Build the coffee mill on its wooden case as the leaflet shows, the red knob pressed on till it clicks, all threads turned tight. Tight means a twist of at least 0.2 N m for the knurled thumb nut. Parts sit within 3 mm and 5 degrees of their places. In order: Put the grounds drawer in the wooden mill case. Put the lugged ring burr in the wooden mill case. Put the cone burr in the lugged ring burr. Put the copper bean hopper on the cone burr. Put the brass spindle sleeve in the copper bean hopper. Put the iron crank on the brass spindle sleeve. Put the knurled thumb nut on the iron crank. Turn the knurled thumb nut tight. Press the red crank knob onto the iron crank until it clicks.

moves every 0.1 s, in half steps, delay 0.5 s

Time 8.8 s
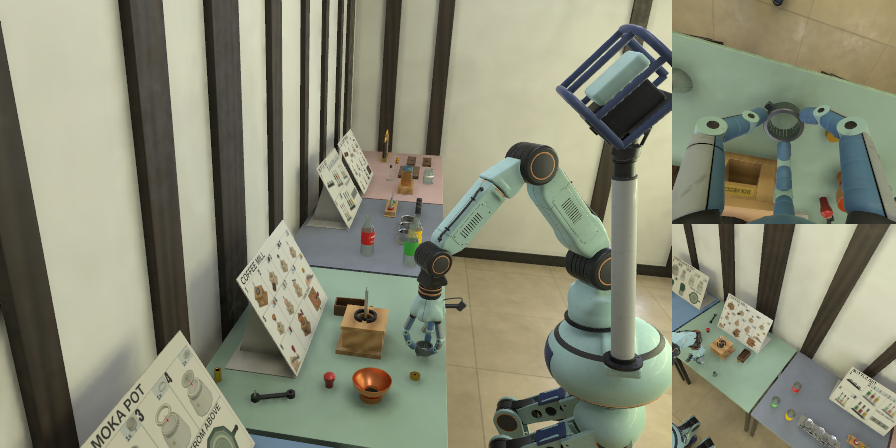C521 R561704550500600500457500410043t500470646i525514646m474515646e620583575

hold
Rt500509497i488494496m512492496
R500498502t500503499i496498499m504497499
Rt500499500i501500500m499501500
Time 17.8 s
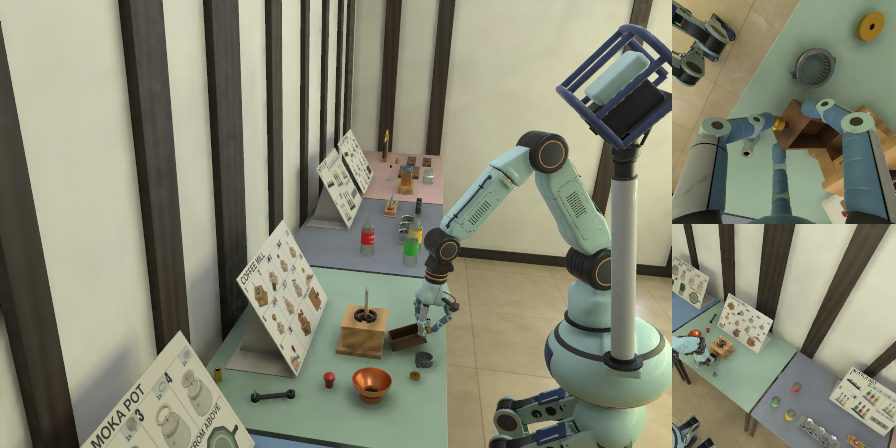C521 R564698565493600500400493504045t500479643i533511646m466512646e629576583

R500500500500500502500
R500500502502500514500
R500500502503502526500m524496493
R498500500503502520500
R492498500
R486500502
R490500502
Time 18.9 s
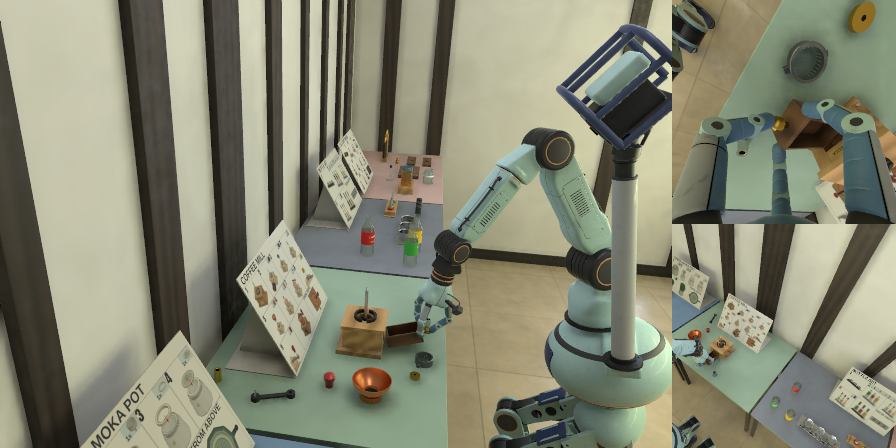C521 R562698566480598502402480505045t500479643i533512646m466512646e632574583

R497506497500508506500
R499506494500510508500
R499506494502510508500i474498492m524494492
R496506493502510508500
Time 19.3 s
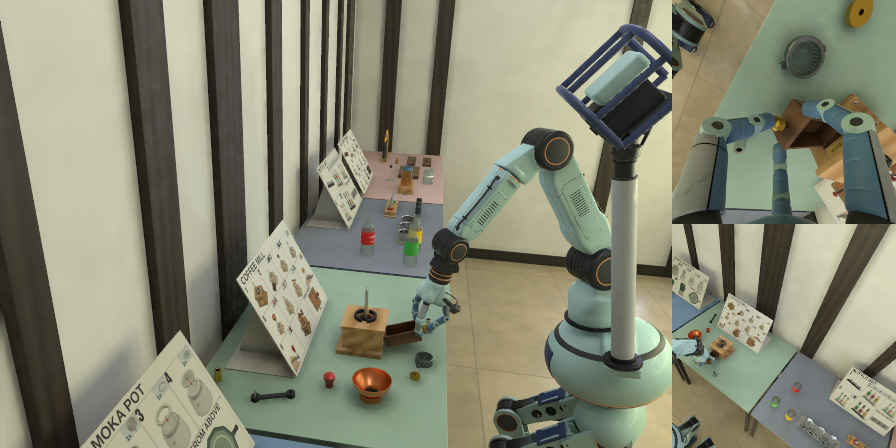C521 R561697566480598502402480505045t500480642i533512646m466513646e632574583

R496508493501508510500i474499492
R493510496501506510500
R491510496502506508500
R498500500500500500500m523496493
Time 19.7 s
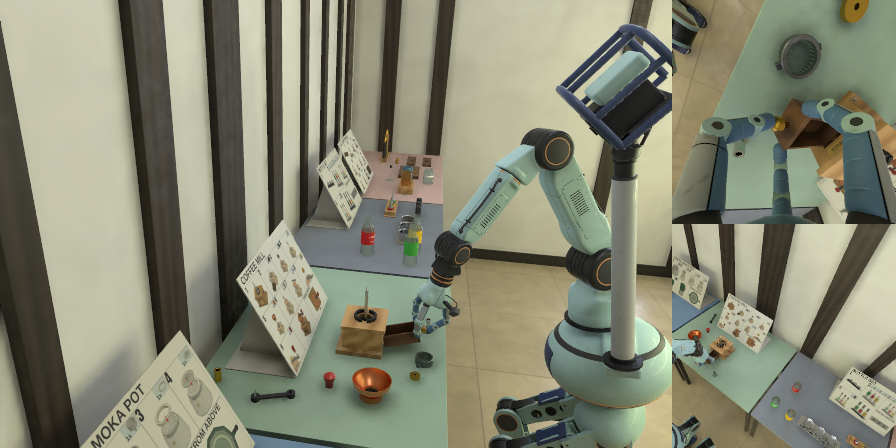C521 R560698565475597504404475511045t500480642i534511646m467513646e632574582

R499496504499498496500i474501493
hold
hold
hold
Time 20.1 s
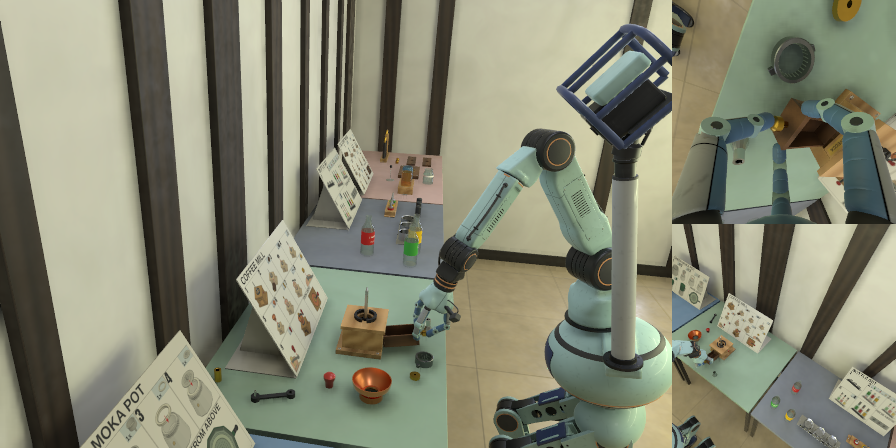C521 R560700564470595506406469515045t500478643i534511646m467511646e631575581

hold
R500498502500500500500
R509498502500498498500
R518494506499490490500i473500492m524495492
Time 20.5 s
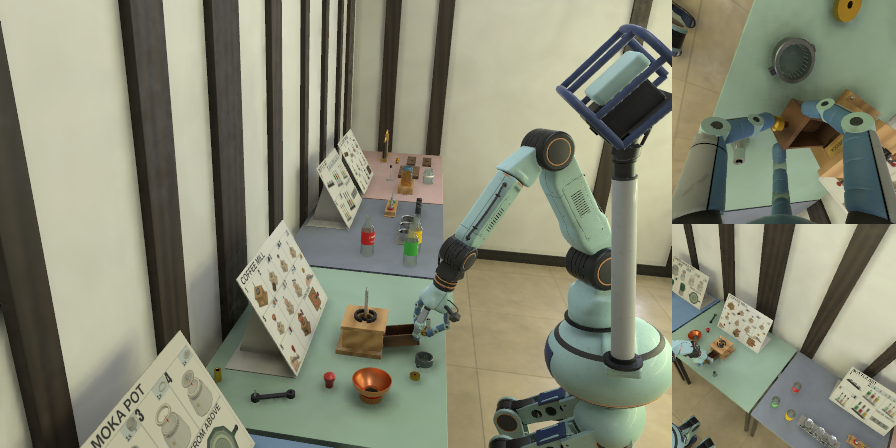C521 R560699564471596505405471514045t500479643i533511646m467512646e632574581

R523488511499482482500
R515490509498486486500
R504496501i475497492m525497492
Ri476496492m526498492
Ri476495492
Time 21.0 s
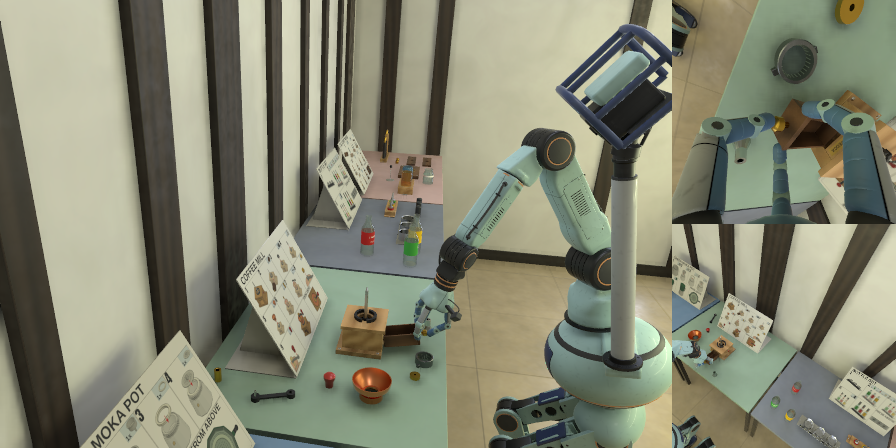C521 R562699565474597504404474511045t500480642i533513646m466512646e633574582

hold
Rm527499492
hold
Ri476495492
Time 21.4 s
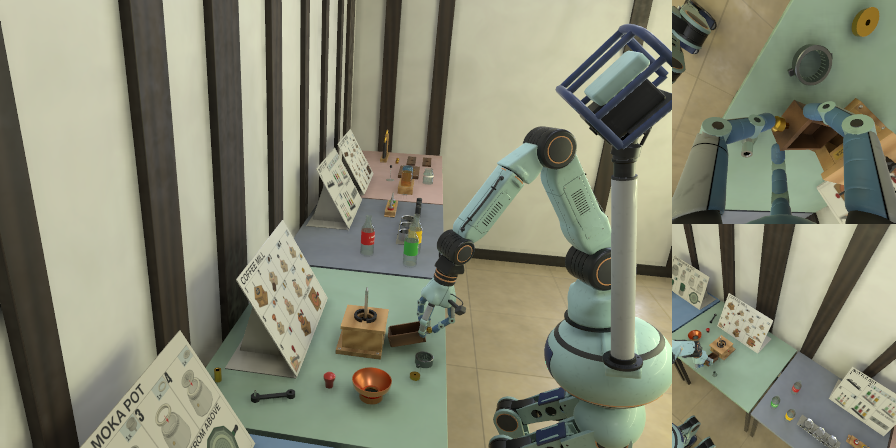C521 R564698565480598502402480505045t500480642i532515646m465511646e634573583

hold
R496502501503496505500
R492502500507492511500i476495492
R492502500507494511500
R490500501t500501500m527498492
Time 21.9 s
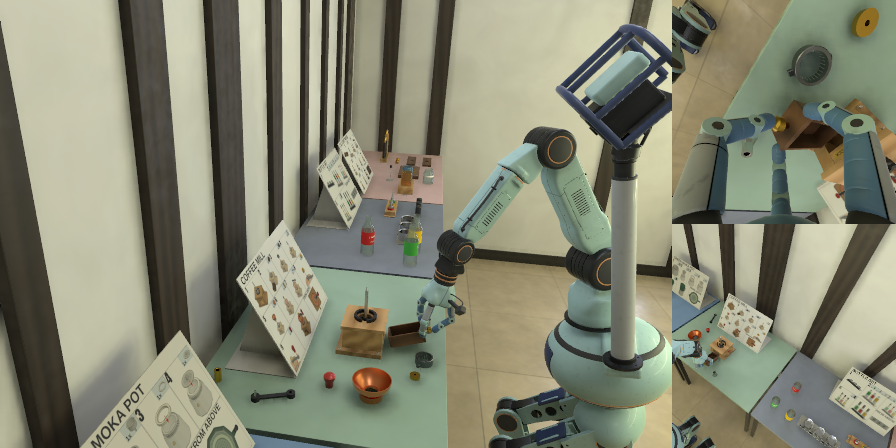C521 R564698565480598502402480505045t500480642i532514646m466512646e634573583

R488500503
R490500502
R495498503m526498492
R497496505
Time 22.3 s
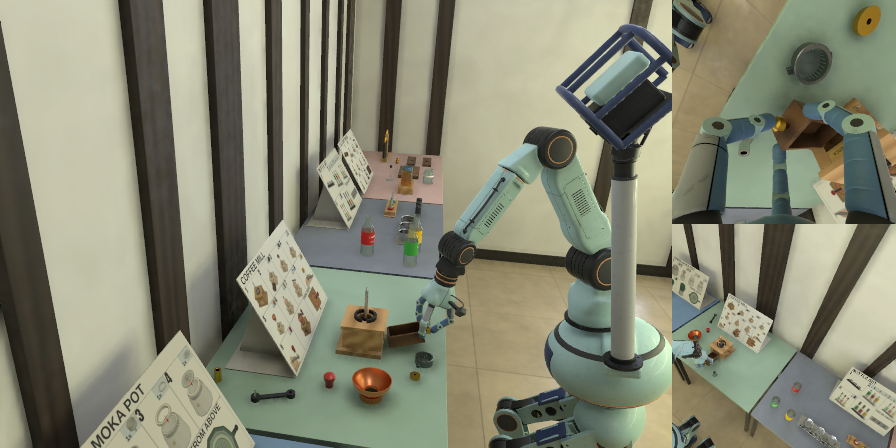C521 R563698565476597503403476501045t500480642i533514646m466512646e634573582

R499496504
R500498502500502502500
R500502498501506506500i475497492
R496506493502508508500
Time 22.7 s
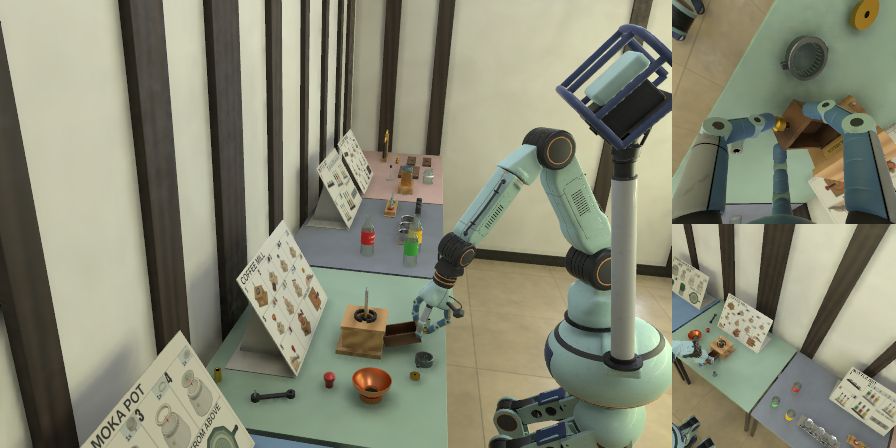C521 R561698566474596505403474500045t500480643i533513646m466513646e633574582

R496508493500510508500
R496508493500510508500
R496506493501508510500t500500499i474498492
R494506491502506510500m525496491
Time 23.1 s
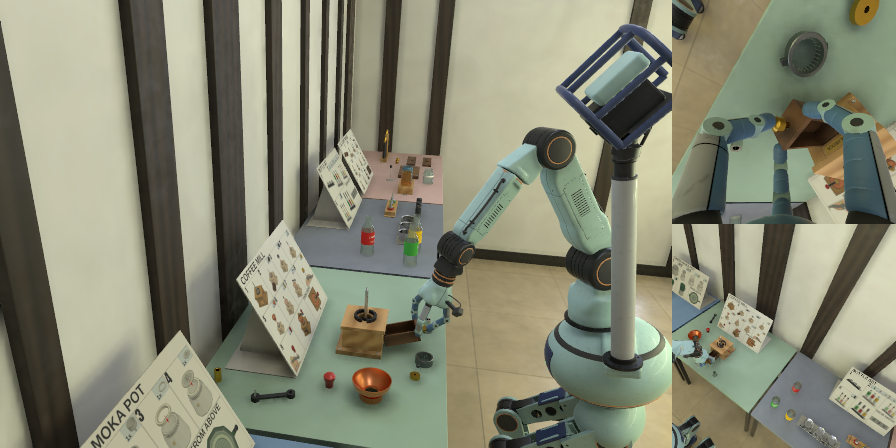C521 R561698567473596505404473501045t500480643i533513646m467514646e633573582

R490508494502506510500m525496492
R488510495501506510500t500501500
R499498502499498496500
hold
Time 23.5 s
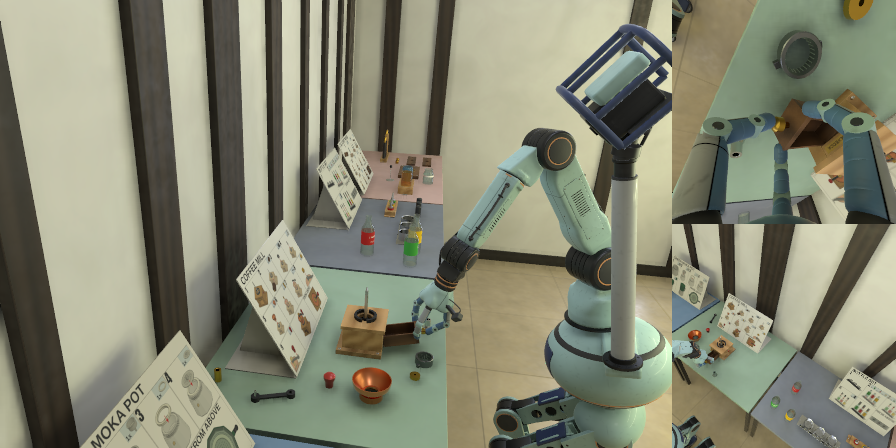C521 R560699565468594508406468508045t500480643i534512646m467514646e632574581

hold
hold
Ri474500493
hold
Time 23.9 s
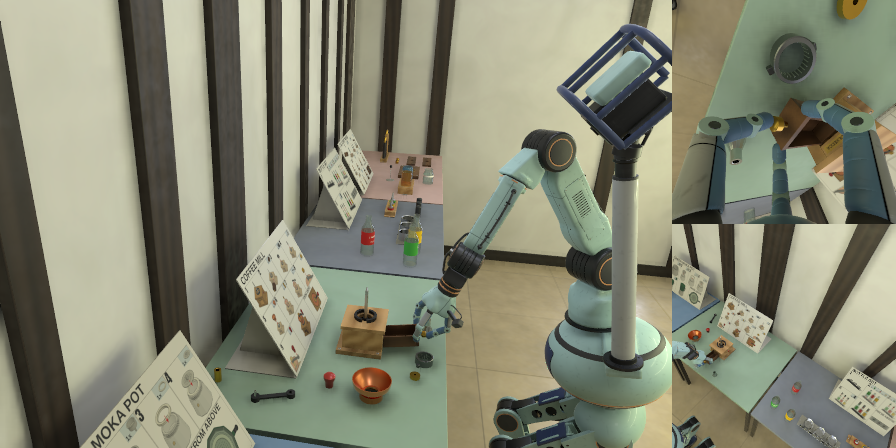C521 R560701563463592510408462511046t500478642i534511646m467511645e632574580

R497498503
R500498502
R509498504499496496500
R518494508498484486500
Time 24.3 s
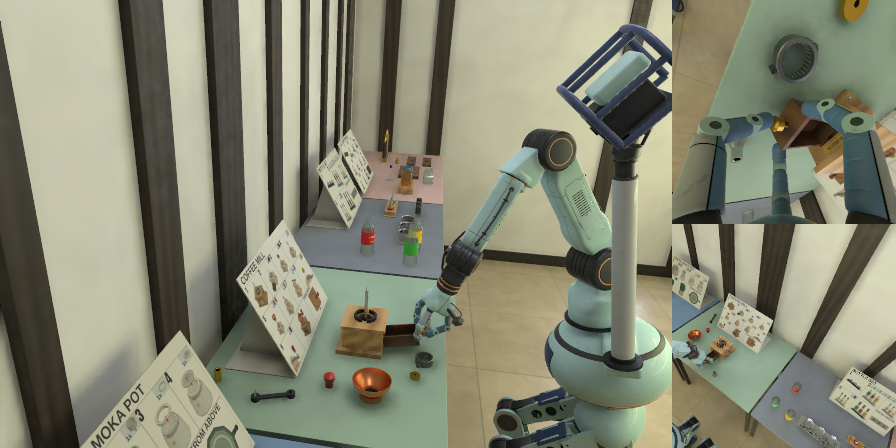C521 R560700564466594509407465509046t500478642i533512646m467512646e632574580

R521490509498480482500i474498492
R512492505498488490500
hold
hold
hold
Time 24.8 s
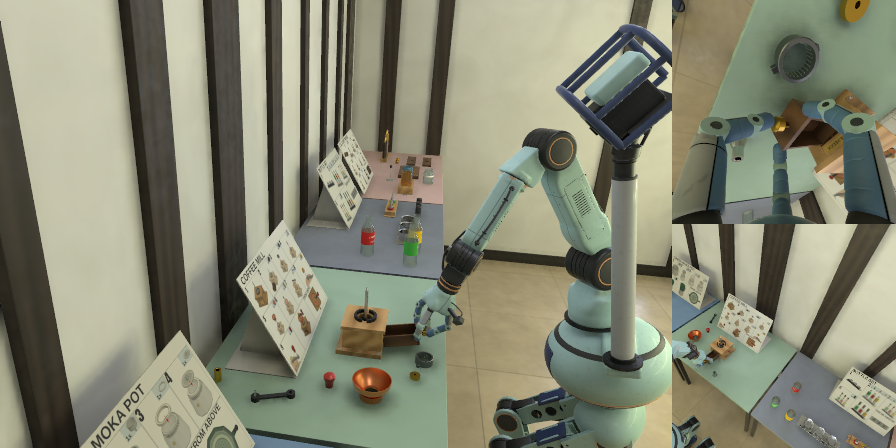C521 R562699565468595507406468507046t500479642i533513646m467513646e634573581

hold
R500498500
R498498499496502501500
R495496497495504503500
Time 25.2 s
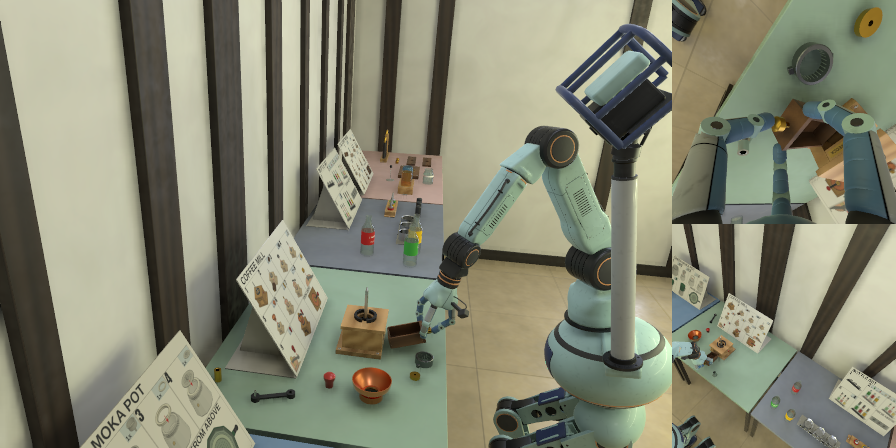C521 R564698565474596504403474500046t500479642i533513646m466513646e635573582

R492498500497502503500
R490500502
R488500503
R492496502
R497494505
R499496504
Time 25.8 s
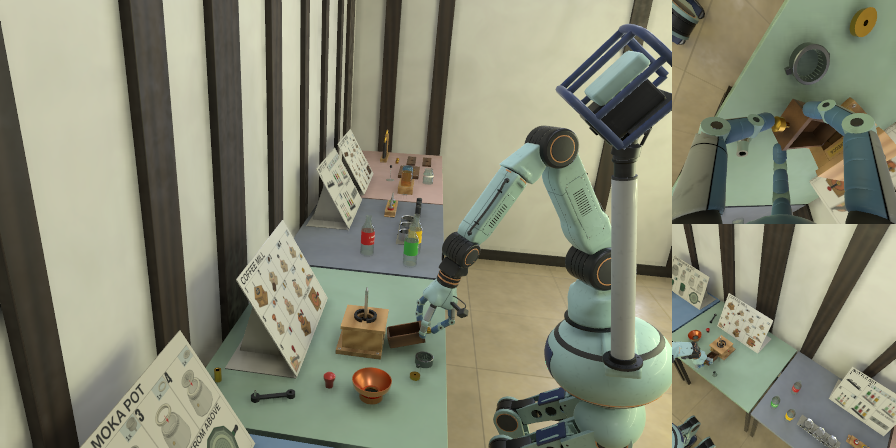C521 R563698565473596502404473502046t500479642i533513646m466513646e635573583

R499500502499502502500
R498502499499506504500i474497492
R499504496501508506500
R498506492502508508500
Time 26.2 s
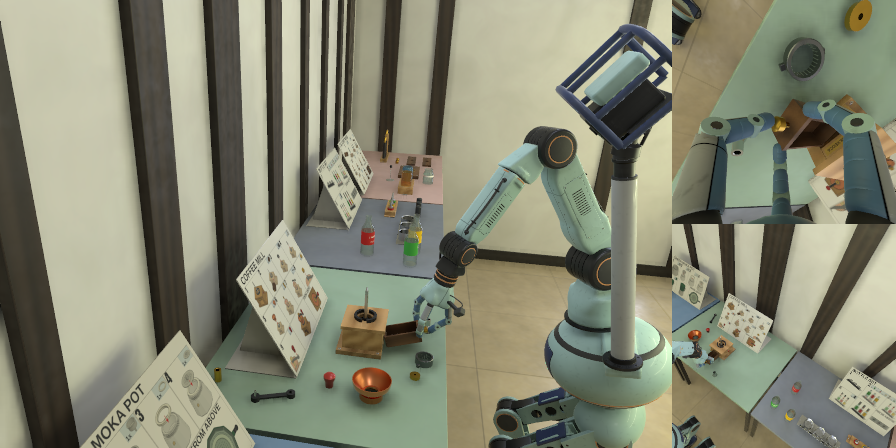C521 R562697566473596502404473502046t500479642i533513646m466513646e634573583

R496508493502510508500
R496508493500510508500
R496508493501508510500
R497508495502506510500
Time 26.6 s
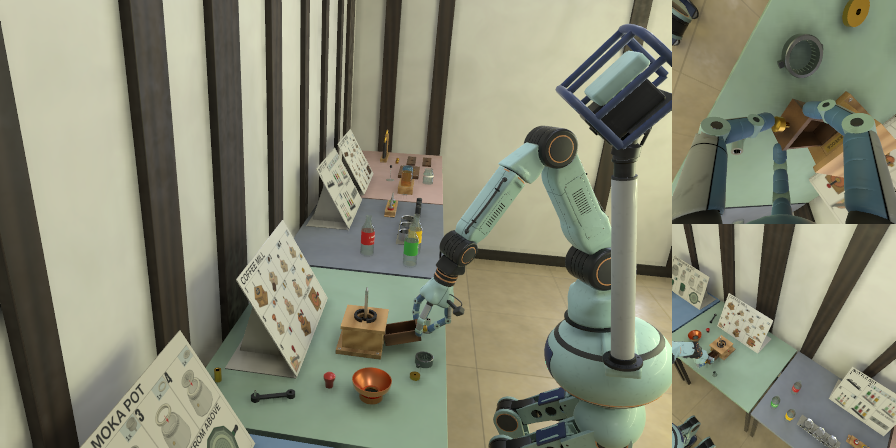C521 R561697566471596502405471505046t500479642i533513646m467513646e634573583

R495508495502506508500
R495508495500506508500
R495508495500504508500
R497506497501502506500
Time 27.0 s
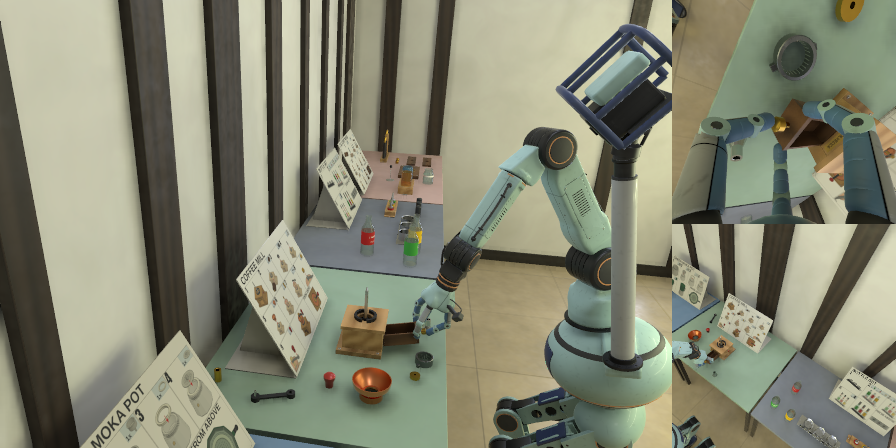C521 R560699564465594505407465511046t500479642i533513646m467513646e633573581

R498502499501502504500
hold
hold
R492504502501500504500
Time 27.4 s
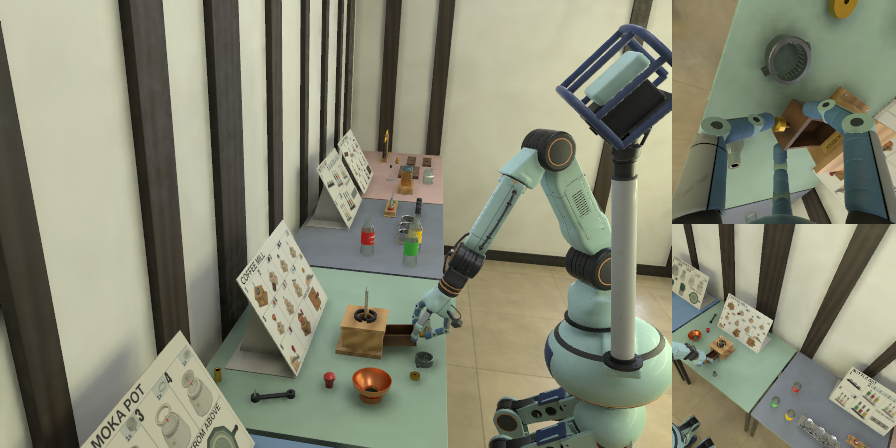C521 R559701563460591507410459514046t500479642i533513646m467513646e632574580

R482508502502500508500
R476508502502500508500
R472508503502500508500
R465506507500500508500
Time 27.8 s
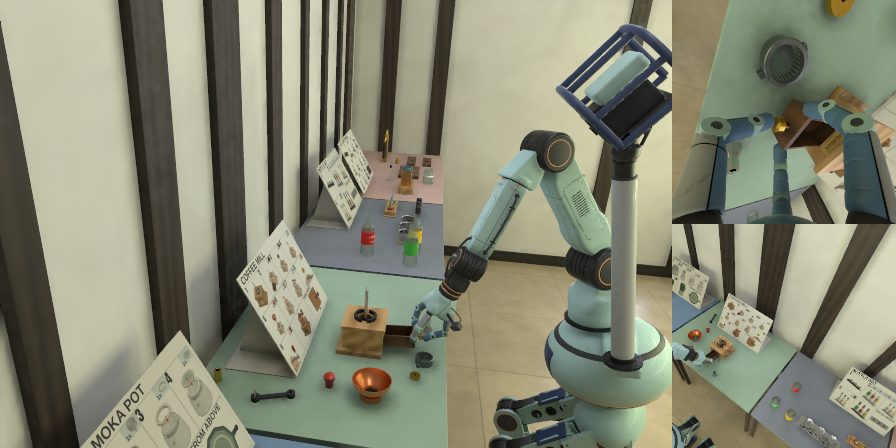C521 R559702563458590508411457515046t500479642i533513646m467513646e631575579

R459504508
R465500507500500502500
R478500503
R490500502
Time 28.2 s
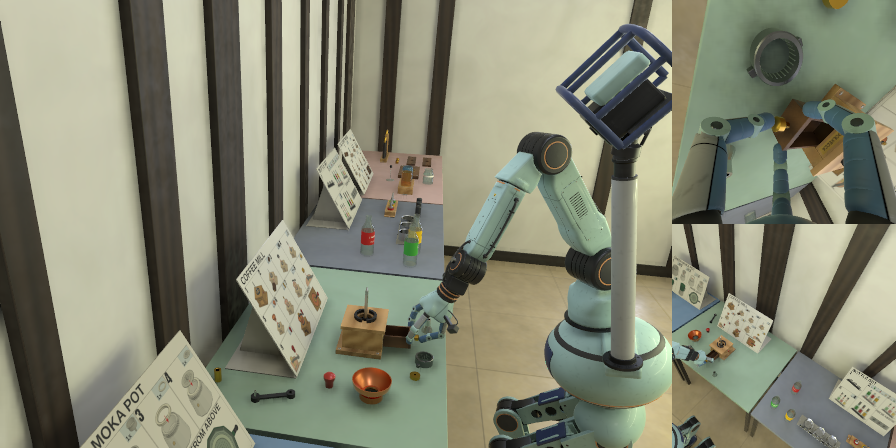C521 R554703563454588509413453514046t500479642i533513646m467513646e628577579

R496500501
hold
hold
Ri482494494m517494494
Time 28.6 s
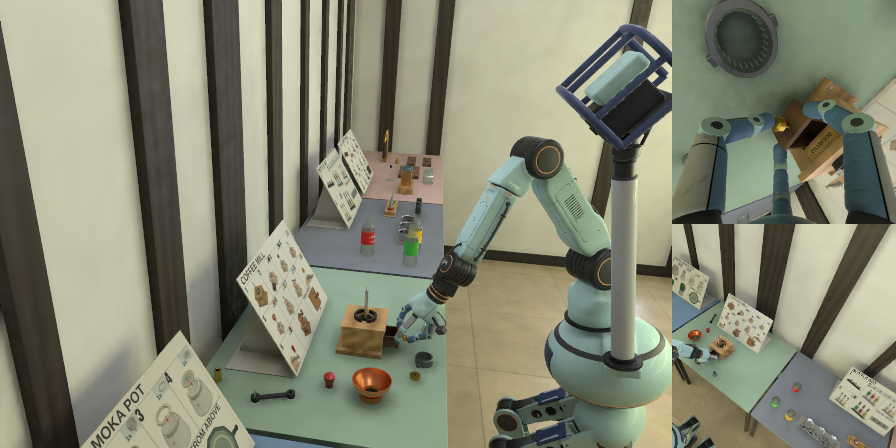C521 R547704565451587509414451514046t500479642i533513646m467513646e625579579

Rt500500501i493499499m507499499
Rt500499500i501501500m499501500
Rt500497500i503503500m498503500
Rt500495500i504503500m497503500
Rt500484502i507508500m493508500
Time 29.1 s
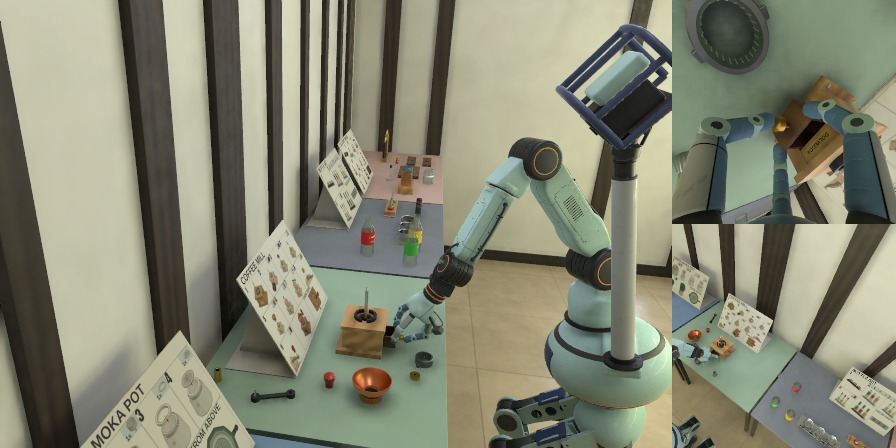C521 R546704565451587510414450514046t500479642i533513646m466513646e624580579

Rt500484503i504507500m495508500
Rt500487502i499504500m500505500
Rt500493501m503502500
Rt500496501i497500500
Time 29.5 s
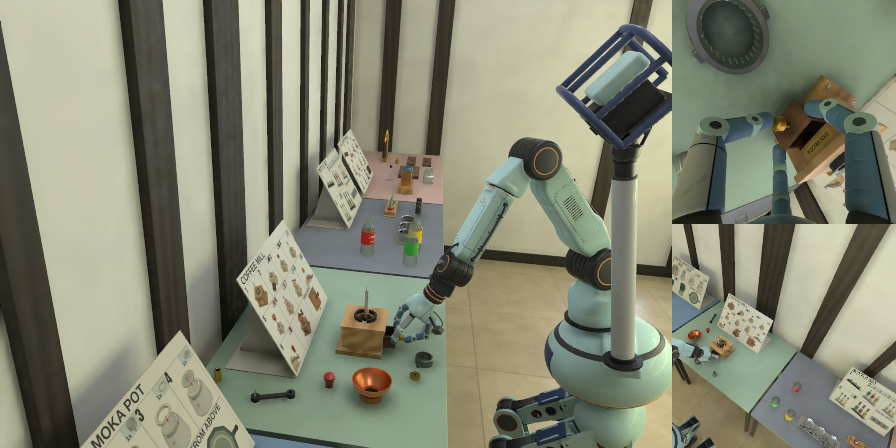C521 R546704565451587510414450514053t500476643i537515646m464514646e624580579

R504500499
R516500498
R532500498
R547504507
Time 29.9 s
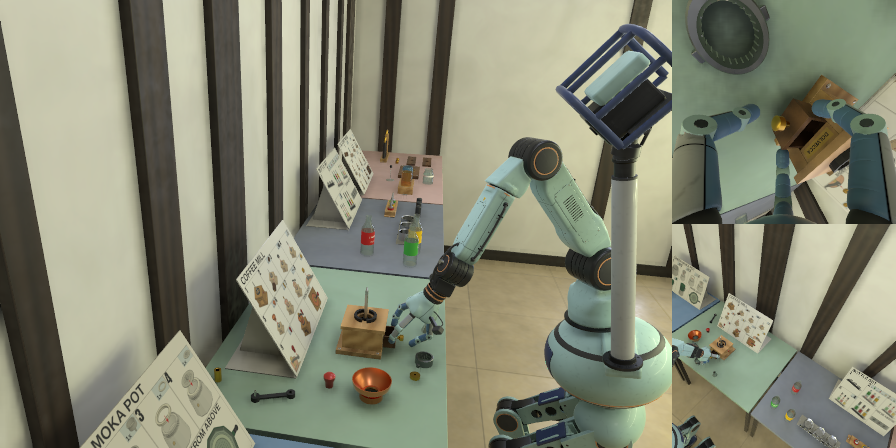C521 R546704565451587510414450514070t500459646i539521646m461522646e624580579

R552510520
R539512533
R518514539
R489510532
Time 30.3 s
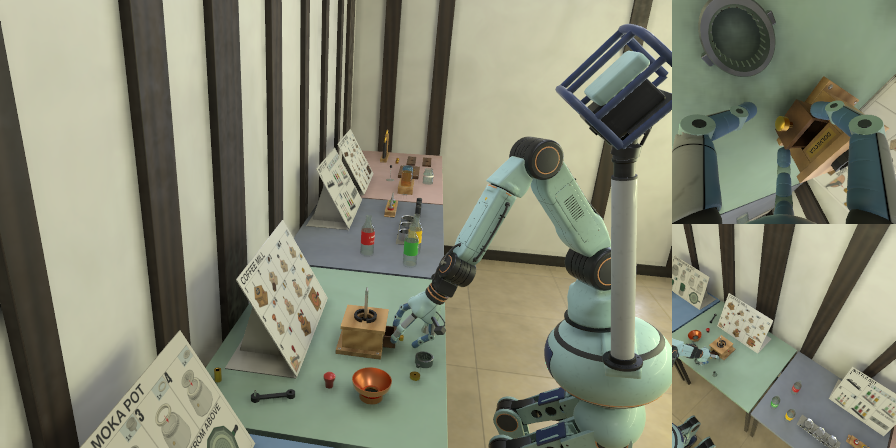C521 R548704565451587510414450514070t500457646i537521646m462522646e625579579

R468506519
R457504511t500497501i500501500
R460504506t500496501
R468504504
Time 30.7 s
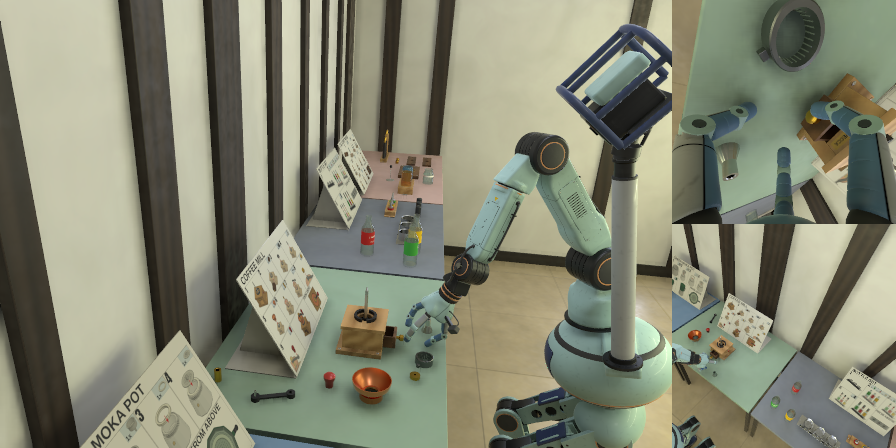C521 R557706570451587509415450514070t500457646i537521646m462522646e628577580

R478504503t500495501
R486504502t500494502
Rt500493502
hold
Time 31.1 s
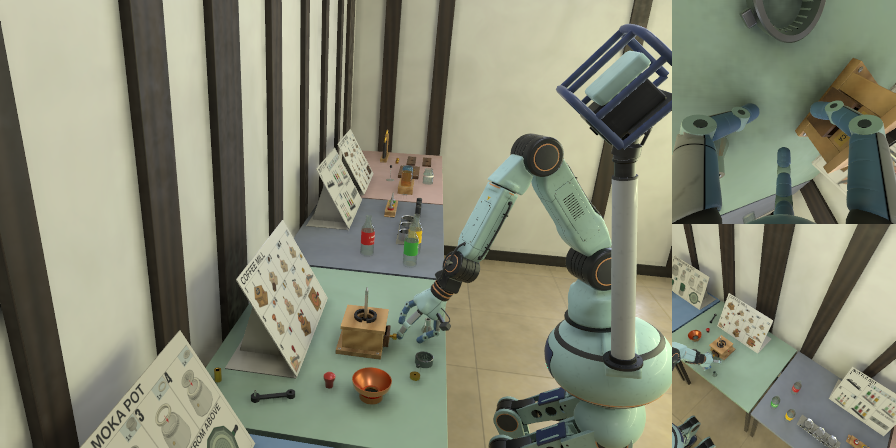C521 R551706574452587509414451514068t500460646i537521646m462522646e625579582

Rt500493502
Rt500492502i501503501
hold
Rt500491502
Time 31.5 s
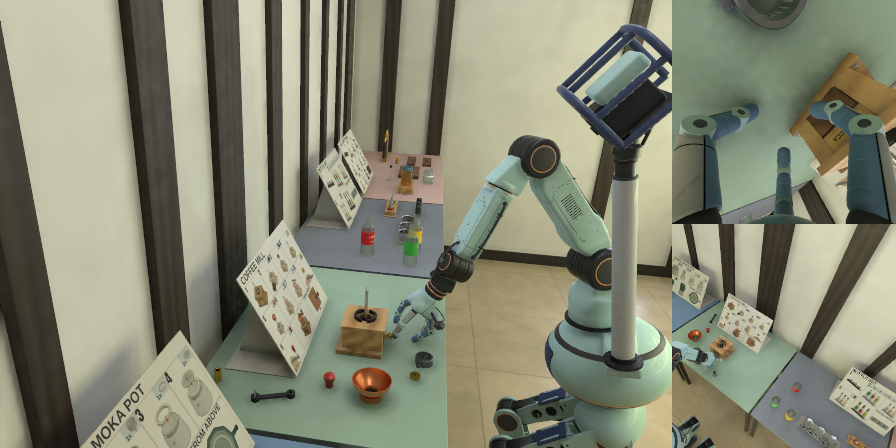C521 R549706574452587509414451514068t500460646i537520646m462522646e624579583

Ri501504500
R492502500t500490501
R500490498i501505500
R510476498t500490501
R519464495498504499500t500494501i501505501
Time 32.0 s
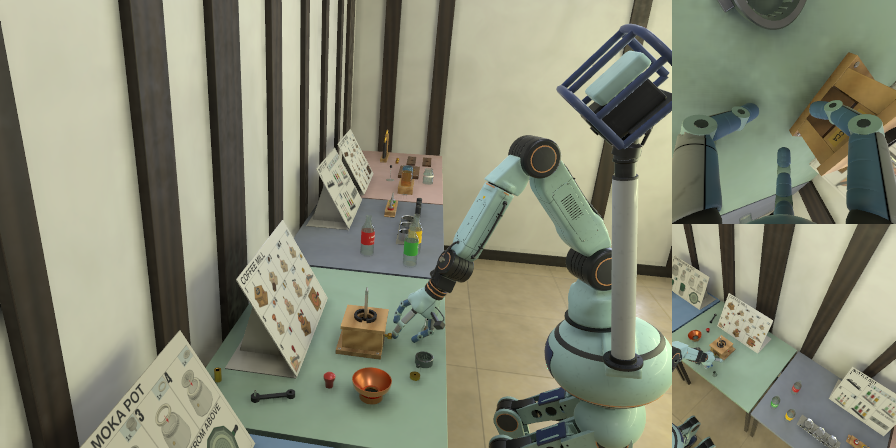C521 R549706574452587509414451514068t500459646i537519647m462522646e624579583

R529458493495510495500t500504500i501500500
R538466488490516492500t500507499i500498500
R545478482486522487500
R547484476485528481500t500503499i499498500
R547486467482534478500
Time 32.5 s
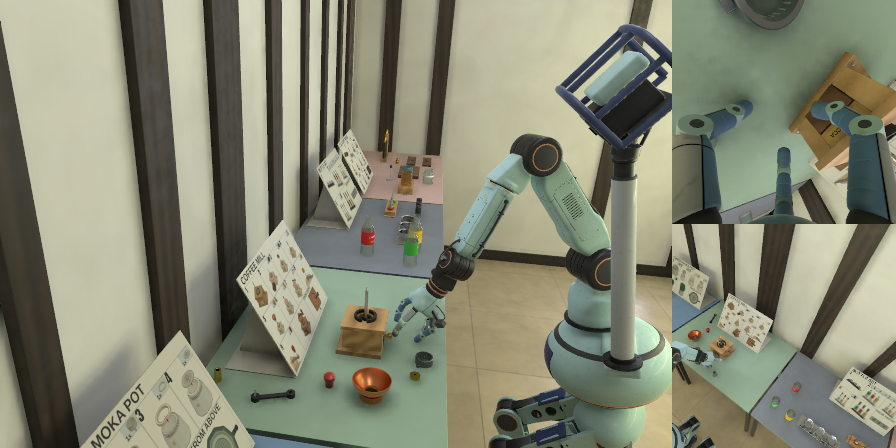C521 R550704574452587509414451514075t500451647i537523647m462522646e627578583

R538488447479546472500t500501500
R523492428479554468500
R494500421481554468500
R469508427486548469500
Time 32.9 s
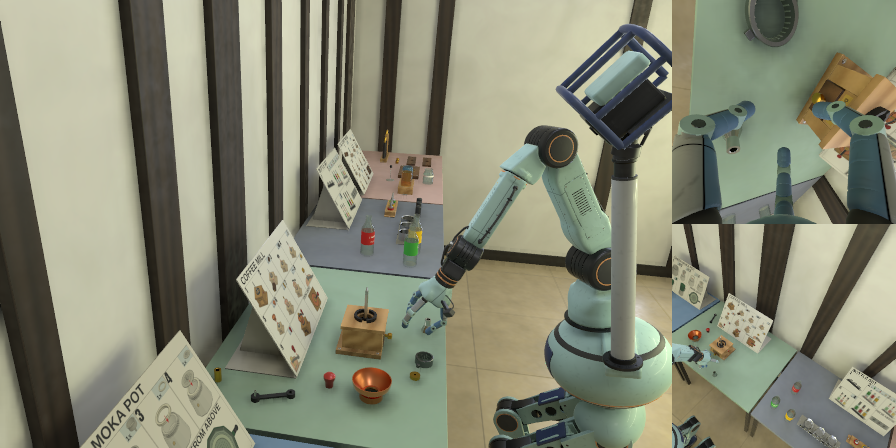C521 R559696571460591508414459530072t500456647i538522647m462522646e637571584

R461520446490536476500
R466528465494526483500
R480526485498516490500
R493522496
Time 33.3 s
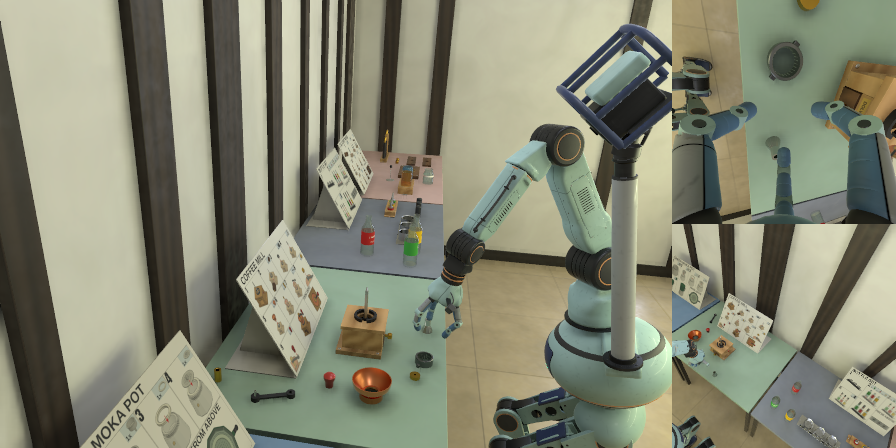C521 R567694561478597506422479559071t500457646i537522647m462522646e637572581

R500512500500502500500
R500504502
hold
hold
